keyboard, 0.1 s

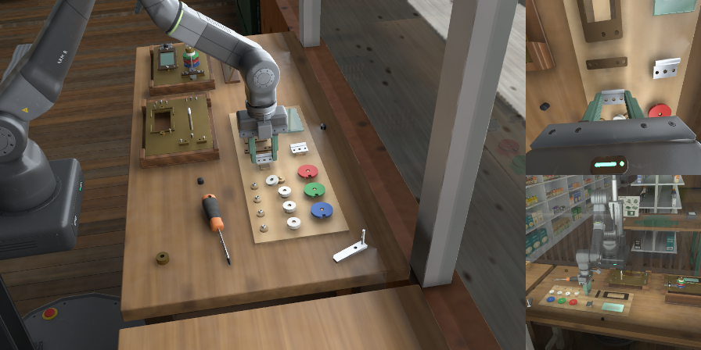R -33 783 1088, 0 100 0, 99 0 15, 39. Base. Camera 815, -3 61 79, 100 4 0

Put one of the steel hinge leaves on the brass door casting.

> a5 r14 w5 x7
